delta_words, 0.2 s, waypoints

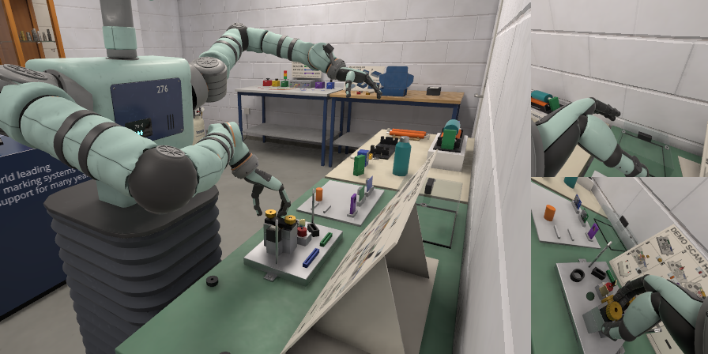R 4 362 715, -1 100 0, 99 1 -12, 36, tips 12 15 104, 20 64 106, 6 63 105. L 288 129 1010, 12 64 -76, -99 0 -15, 81, tips 13 9 104, 18 -86 105, 4 -88 105. Base. Camera 469, -1 36 93, 100 2 0

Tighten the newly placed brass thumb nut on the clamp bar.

R left 1 up 1 near 2 ccw 25t500500500i500499500 L near 1 tipaway 0t500500500i500498500m500500500 B500500500
